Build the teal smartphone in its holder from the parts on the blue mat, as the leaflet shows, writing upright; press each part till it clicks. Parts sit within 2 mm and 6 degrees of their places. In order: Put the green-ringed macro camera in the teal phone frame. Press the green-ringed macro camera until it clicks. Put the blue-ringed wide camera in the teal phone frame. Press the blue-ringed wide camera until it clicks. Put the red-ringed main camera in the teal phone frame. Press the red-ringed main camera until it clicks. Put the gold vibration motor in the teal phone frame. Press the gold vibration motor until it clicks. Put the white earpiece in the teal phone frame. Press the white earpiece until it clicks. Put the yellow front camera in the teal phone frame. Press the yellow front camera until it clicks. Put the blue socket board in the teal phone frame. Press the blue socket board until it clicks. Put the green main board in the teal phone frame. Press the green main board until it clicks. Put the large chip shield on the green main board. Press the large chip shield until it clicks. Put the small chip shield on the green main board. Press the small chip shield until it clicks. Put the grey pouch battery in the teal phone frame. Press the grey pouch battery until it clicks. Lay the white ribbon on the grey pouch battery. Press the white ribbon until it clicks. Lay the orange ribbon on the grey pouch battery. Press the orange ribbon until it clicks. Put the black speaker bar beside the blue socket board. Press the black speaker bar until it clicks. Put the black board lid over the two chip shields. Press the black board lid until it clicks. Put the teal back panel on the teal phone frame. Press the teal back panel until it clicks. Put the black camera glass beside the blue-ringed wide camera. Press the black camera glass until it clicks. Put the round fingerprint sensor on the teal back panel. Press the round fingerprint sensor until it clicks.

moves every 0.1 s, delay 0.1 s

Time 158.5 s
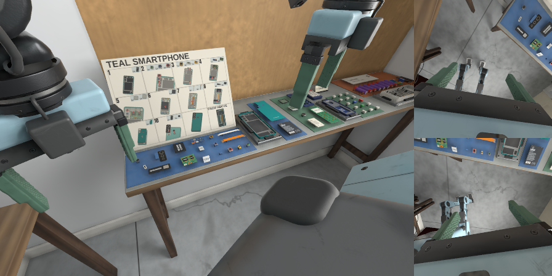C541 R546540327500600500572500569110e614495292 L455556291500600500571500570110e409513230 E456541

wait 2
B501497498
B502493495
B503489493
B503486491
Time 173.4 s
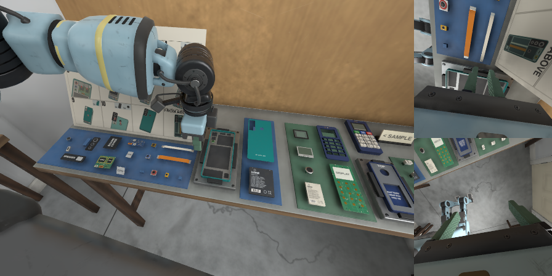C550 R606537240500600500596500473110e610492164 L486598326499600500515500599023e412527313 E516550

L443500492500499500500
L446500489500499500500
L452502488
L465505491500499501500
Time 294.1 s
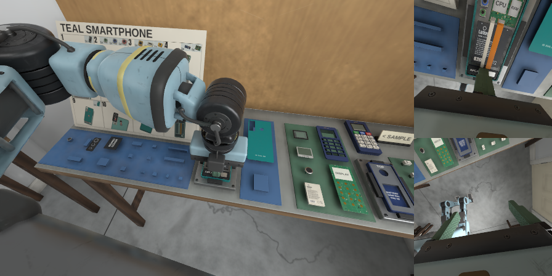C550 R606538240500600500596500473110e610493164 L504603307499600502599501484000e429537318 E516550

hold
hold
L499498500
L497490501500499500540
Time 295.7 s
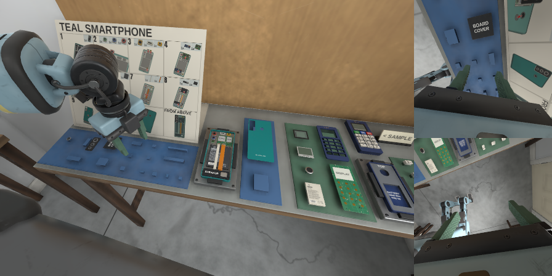C550 R606537240500600500596500473110e610492164 L441598328499600500545501589057e372537290 E516550

L462507513500478501500
L477511508500486501500
L489509504500493500500
L497503502
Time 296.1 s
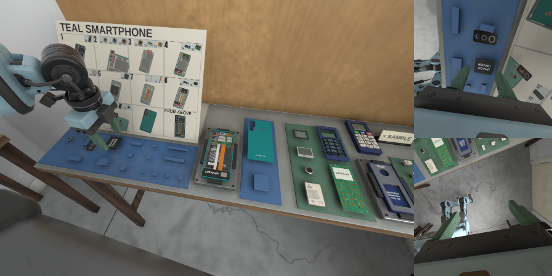C550 R606538240500600500596500473110e610492164 L427601332499600499518501598057e367539285 E516550

hold
hold
hold
hold
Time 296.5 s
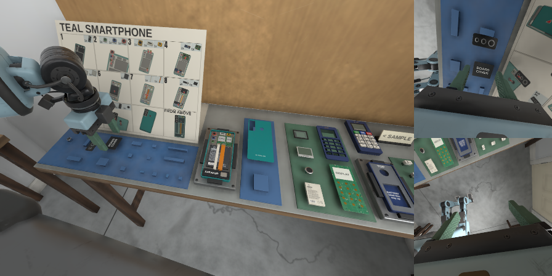C550 R606538240500600500596500473110e610492164 L426602333499600499517501599057e367540284 E516550

L501500500
hold
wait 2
L500504500
L501508500
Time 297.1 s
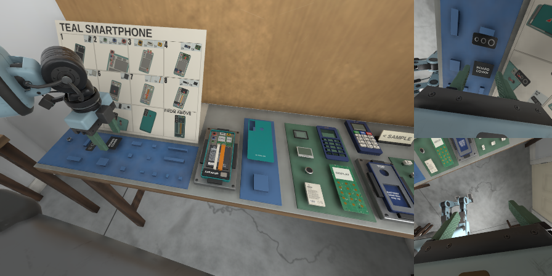C550 R606538240500600500596500473110e610492164 L426603333499600499517501599057e367540285 E516550

L500508500
L500506500
hold
L500502500
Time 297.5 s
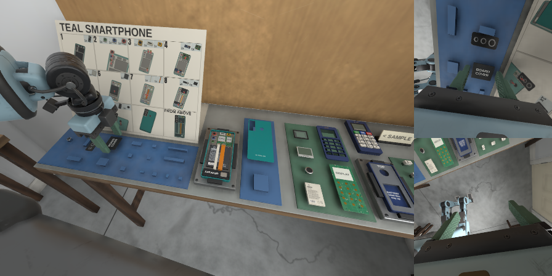C550 R606538240500600500596500473110e610492164 L427605333499600499517501599057e367540285 E516550

L500501500500500500487
hold
hold
hold
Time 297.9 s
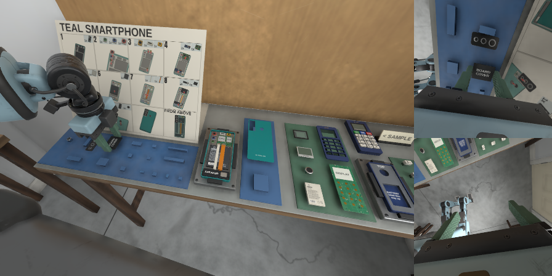C550 R606538240500600500596500473110e610492164 L427606333499600499517501599046e367541285 E516550

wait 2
L500494500
L502488500500502500500
L514485499500508500500
L530486498500516500500
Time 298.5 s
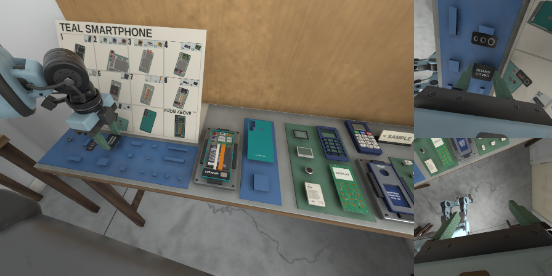C550 R606538240500600500596500473110e610492164 L428602333499600499519501598046e367540285 E516550

L549492496500526501500e527491530
L562498494500533501500e539490538
L568500493500537500500e547491539
L568500492500538500500
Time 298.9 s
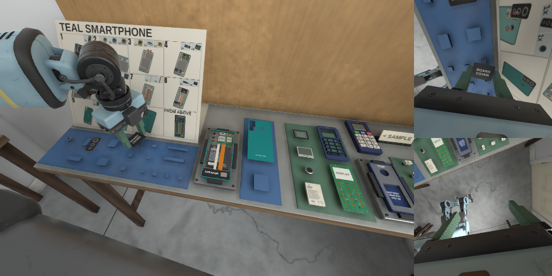C550 R606537240500600500596500473110e610492164 L453599331498600500562501578046e383535301 E516550

L569500494500537500500
L569500497499537499500
L570500500499537499500e562498524
L569500503500537500500e566499519
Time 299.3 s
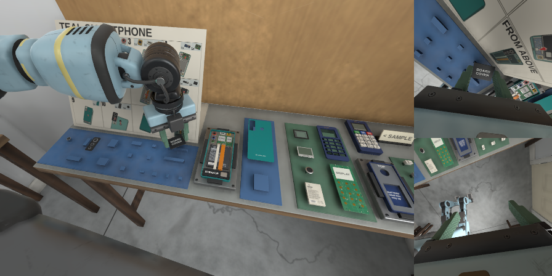C550 R606537240500600500596500473110e610492164 L480599329498600500592502539046e402535311 E516550

L566499505501534500500e564502513
L557500506500530499500e556503507
L542502509500522499500
L527505510500514499500
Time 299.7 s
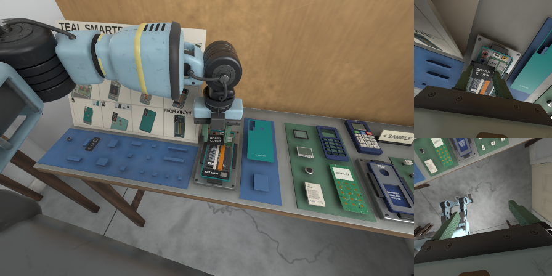C550 R606537240500600500596500473110e610492164 L508600332498600500599502489046e433536318 E516550

L513503507501507499500
L504501503
L500500501500500500500
hold
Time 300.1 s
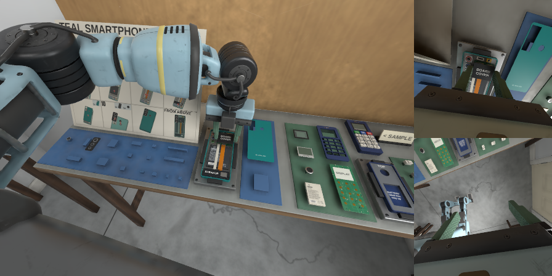C550 R606537240500600500596500473110e610492164 L511600334499600501599501483046e437537318 E516550

hold
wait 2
L499500500
hold
L499501500
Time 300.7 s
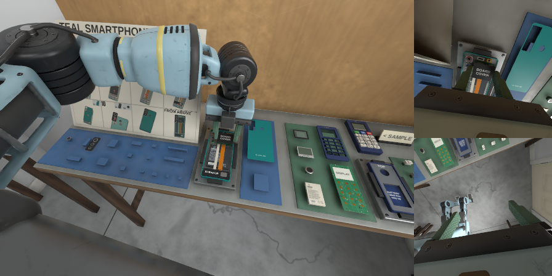C550 R606537240500600500596500473110e610492164 L511600334499600501599501483046e436537318 E516550

hold
hold
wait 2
L500502501501499501500
L500503501
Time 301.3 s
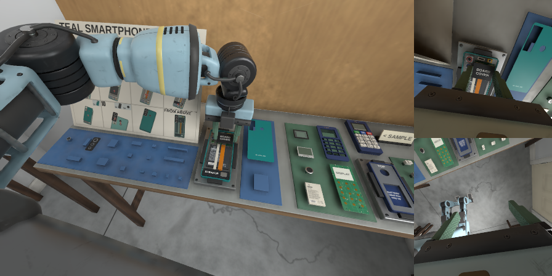C550 R606537240500600500596500473110e610492164 L511601334498600501599502484046e436537318 E516550

hold
L500501500
L500501500500500500503
hold
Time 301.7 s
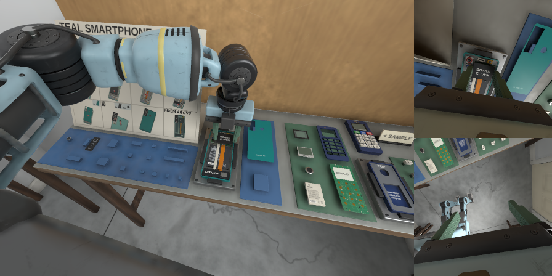C550 R606537240500600500596500473110e610492164 L511601334498600501599503484047e437537318 E516550

hold
L500498500
L500496499
hold
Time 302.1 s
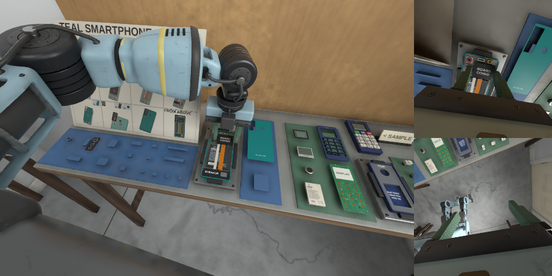C550 R606537240500600500596500473110e610492164 L511601334498600501599503484049e437537318 E516550

L500499500
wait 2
L500500500500500500460
L500500500500500500460
L501500500500500500460
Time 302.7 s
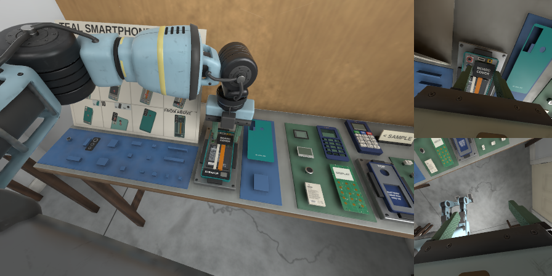C550 R606537240500600500596500473110e610492164 L511600334498600501599502484049e437536317 E516550

L501501500500500500466
L500502500
L500503500
L500504500
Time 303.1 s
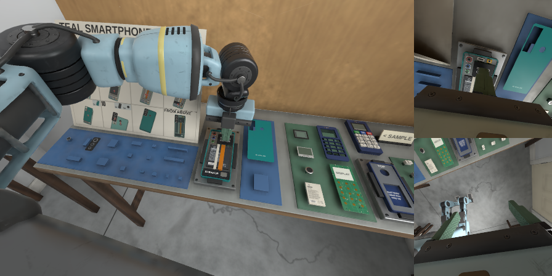C550 R606537240500600500596500473110e610492164 L511601334498600501599503484000e437537318 E516550

L500504500
L500505500
L500506500
L500508500
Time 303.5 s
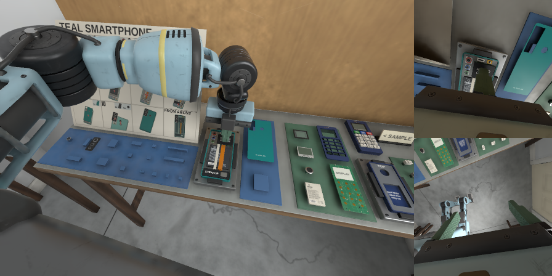C550 R606537240500600500596500473110e610492164 L511602334498600502599502484000e437538318 E516550

L500511500
L500512500
L500513500
hold
L500513500
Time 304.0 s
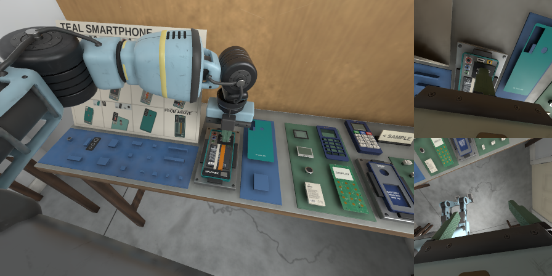C550 R606537240500600501596500473110e610492164 L511602334498600502599502484000e437538318 E516550

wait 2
L500501500
L503490500499501500540
L517487502500501499540
L533490504500500499540
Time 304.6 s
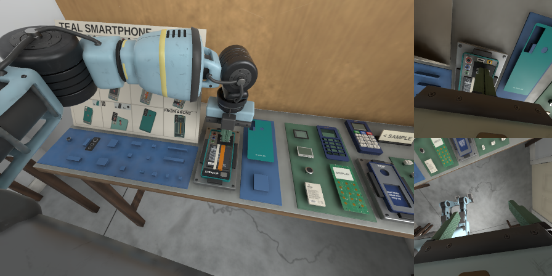C550 R606537240500600500596500473110e610492163 L512600334498600501599502484015e439536317 E516550

L548496505500500500540
L556500506500500500540
L548507505500500499533
L530511503
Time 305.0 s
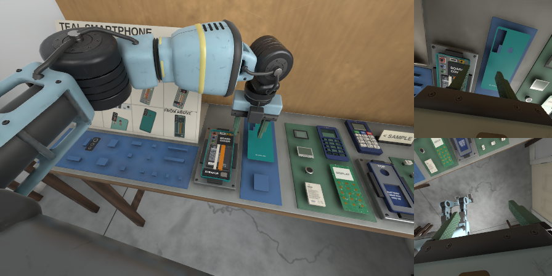C550 R606537240500600500596500473110e610492164 L530598336498600501599502483065e457538314 E516550

L514509502
hold
hold
hold
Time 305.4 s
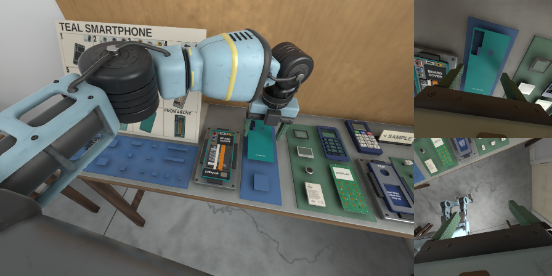C550 R606537240500600500596500473110e610492164 L538602337499600501599501484084e466541311 E516550

L500504501
L500508501501500501500
L500509500
L500507500
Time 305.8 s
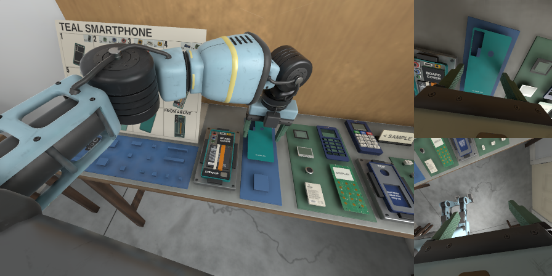C550 R606537240500600500596500473110e610492164 L538604337498600502599502483084e466542311 E516550

hold
L500502500
L500501500500500500487
hold
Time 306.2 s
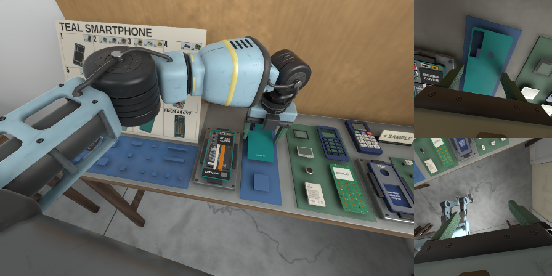C550 R606537240500600500596500473110e610492164 L538605337498600502599502484077e466542311 E516550

hold
hold
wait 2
L500493500
L498486499
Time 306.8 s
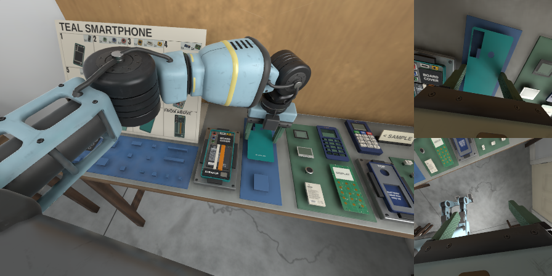C550 R606537240500600500596500473110e610492164 L538605337498600502599502484073e466542311 E516550

L488485495
L475488489e470488511
L461492483e453486513
L451497477
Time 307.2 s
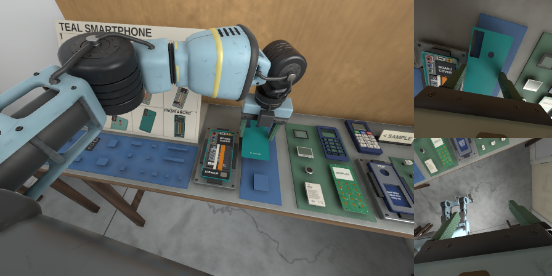C550 R606538240500600500596500473110e610492164 L529599333498600502599502484073e454537315 E516550

L449500476
L453501479
L465502484
L477504489
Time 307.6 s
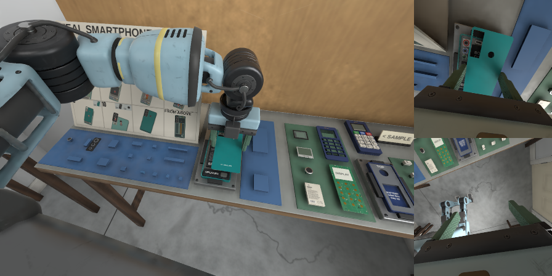C550 R606538240500600500596500473110e610493164 L509600324499600502599502484073e433536318 E516550

L489504494
hold
hold
hold
L500501500
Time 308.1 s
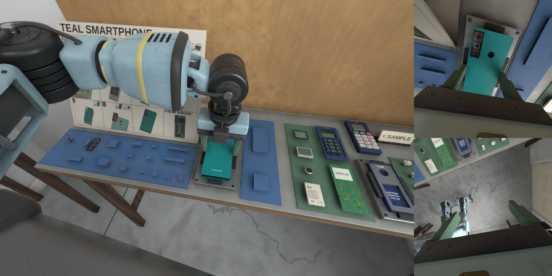C550 R606538240500600500596500473110e610493164 L507601323498600502599502484073e431536318 E516550

L500503500
L500503500
L500503501
hold
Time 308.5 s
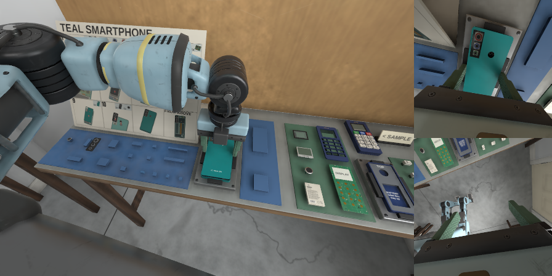C550 R606538240500600500596500473110e610492164 L507602323498600502599502484073e431536318 E516550

L500501500500500500505
hold
hold
hold
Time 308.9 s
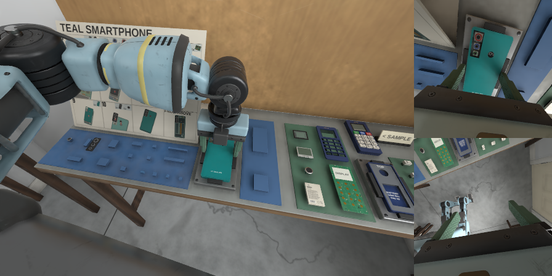C550 R606538240500600500596500473110e610492164 L507602323498600502599502484078e431537318 E516550

hold
L500498500
L500495500
hold
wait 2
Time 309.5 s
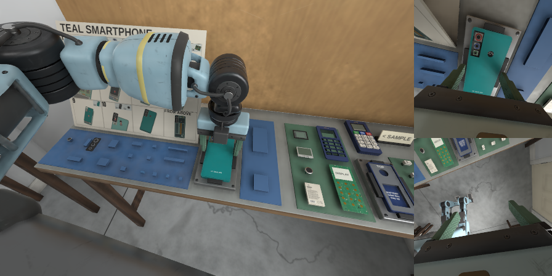C550 R606538240500600500596500473110e610493164 L507601323498600502599502484078e431536318 E516550

L500500500500500500460
L500500500500500499460
L500500500500500499460
L500500500500500500460
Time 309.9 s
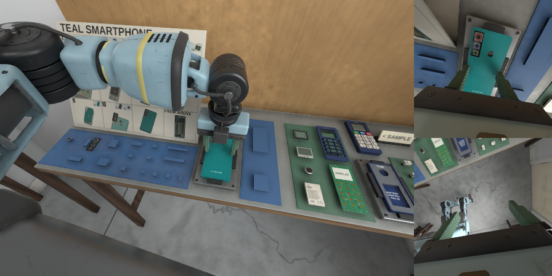C550 R606538240500600500596500473110e610492164 L507601323499600502599501484046e430536318 E516550

L500500500500500500461
hold
hold
hold
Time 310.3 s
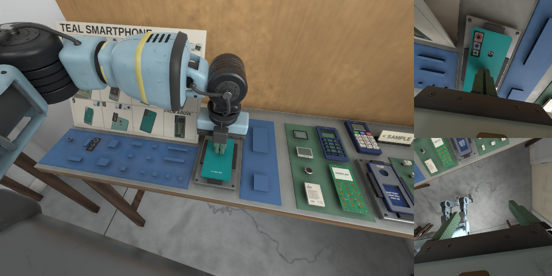C550 R606538240500600500596500473110e610492164 L507601323499600502599501484000e430536318 E516550

hold
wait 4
L500502500
L500503500
L500504500
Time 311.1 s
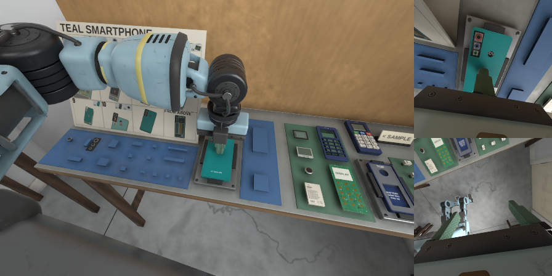C550 R606538240500600500596500473110e610492164 L507602323499600502599501484000e430536318 E516550

L500505500
L500508500
L500511500
L500515500
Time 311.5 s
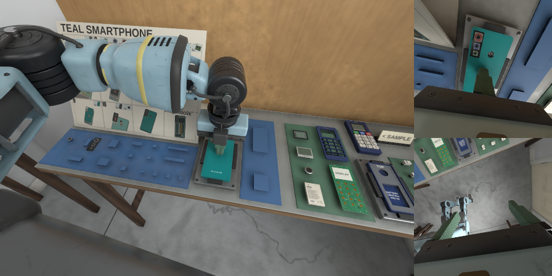C550 R606538240500600501596500473110e610493164 L507602323499600502599501484000e430537318 E516550

L500518500
L500520500499500501500
L500520500
hold
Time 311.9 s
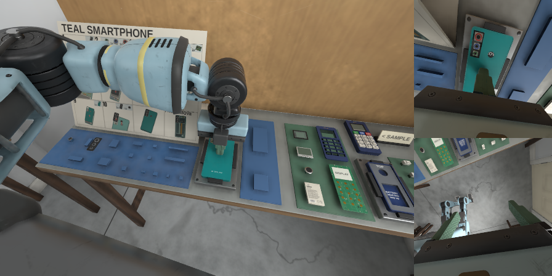C550 R606538240500600501596500473110e610493164 L507603324499600502599501484000e431538318 E516550

hold
L500505500
L498493500499499500540
L486488502500493500540e484489498
Re499501500 L471489503501486500540
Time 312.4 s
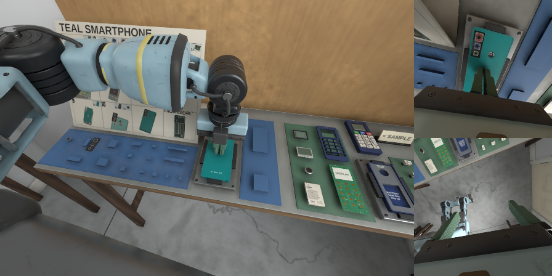C550 R606539240500600500596500473110e610493164 L504601323498600501599502488019e428536317 E516550

L453496504500478500540e455496494
L440500507499472500529e443499489
L435498509500469499500e436496482
L433501507500468500500
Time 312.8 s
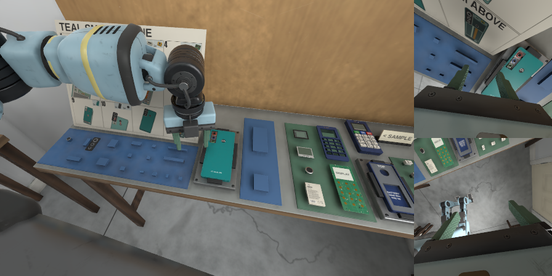C550 R606537240500600500596500473110e610492163 L480599326499600500596501526063e405534312 E516550

L434500507500468500500
L434501507499468501500
L434500508500468501500
L435500508500468500500
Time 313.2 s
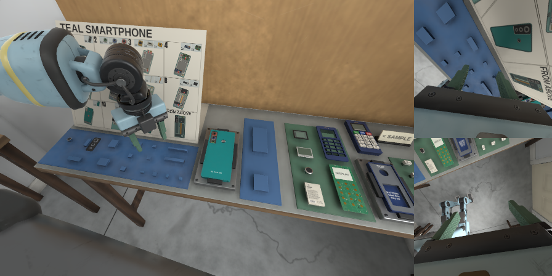C550 R606538240500600500596500473110e610492164 L452599329499600500573501568063e381537299 E516550

L435500507500469500500e458505461
L434501507500469500500e464505461
L440500507500471500500e471506465
L447502506499474501500e478506470
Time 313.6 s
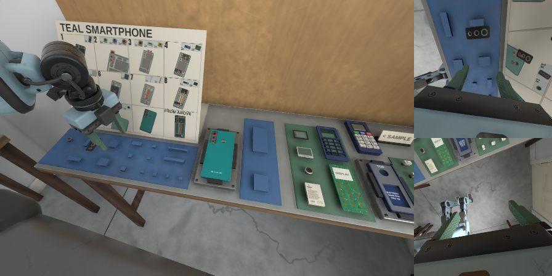C550 R606538240500600500596500473110e610492164 L427599331500600500540500592063e368539286 E516550

L461510505500481501500
L476517504500488500500
L488514502
hold
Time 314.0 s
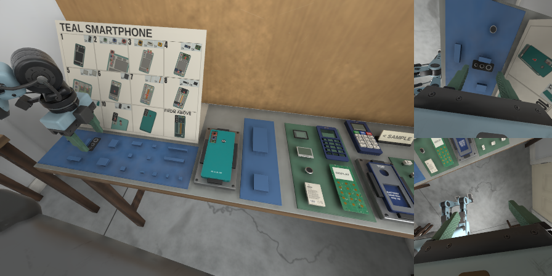C550 R606538240500600500596500473110e610492164 L412604333500600499515501599063e361542275 E516550

hold
hold
hold
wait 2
L501500500
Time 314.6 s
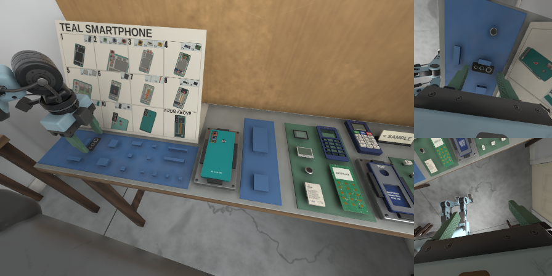C550 R606538240500600500596500473110e610492164 L412604333499600499515501599063e361542275 E516550

hold
hold
hold
L500504500500499500500
L500508500
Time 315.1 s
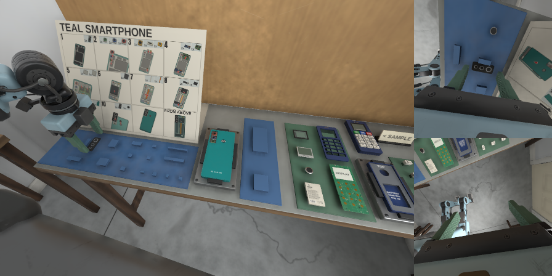C550 R606538240500600500596500473110e610492164 L412605333499600499515501599063e361542276 E516550

L500508500
L500506500
L500504500
hold
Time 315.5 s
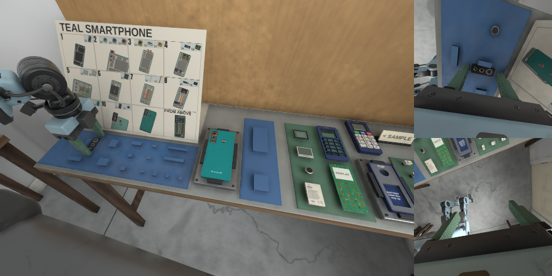C550 R606538240500600500596500473110e610492164 L412607333499600499515501599062e361542276 E516550

hold
L500502500500500500487
hold
hold
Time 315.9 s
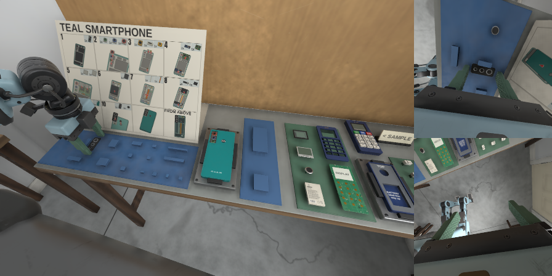C550 R606538240500600500596500473110e610492164 L412607333499600500515501599051e361542276 E516550

hold
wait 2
L500492500
L502483500
L513480500
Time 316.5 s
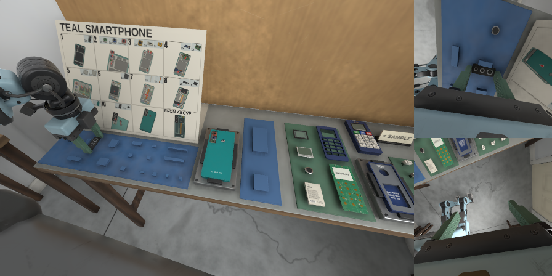C550 R606538240500600500596500473110e610492164 L412605333499600499515501599051e361542275 E516550

L528484500
L545491499
L557497498e527490537
L563500496500501500500e533490539
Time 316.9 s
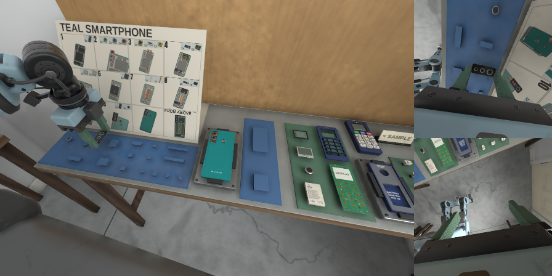C550 R606538240500600500596500473110e610492164 L427599333499600499515501599051e368539287 E516550

L563500494e538491539
L562500492e541493536
L562500492500500500500e543494533
L563500492e548494532
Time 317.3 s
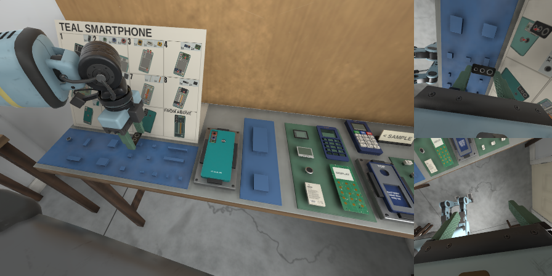C550 R606537240500600500596500473110e610492164 L454599330499600500515501599051e386535302 E516550

L563500491
L561500487
L559500481
L554500476500501499500
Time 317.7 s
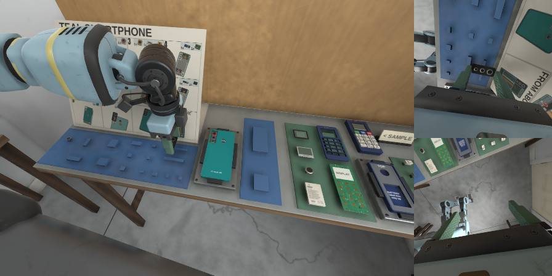C550 R606537240500600500596500473110e610492164 L481599325498600500515501599051e409534313 E516550

L547500479e545497510
L538501511e540499507
L531503548e536505505
L522504556e528507503
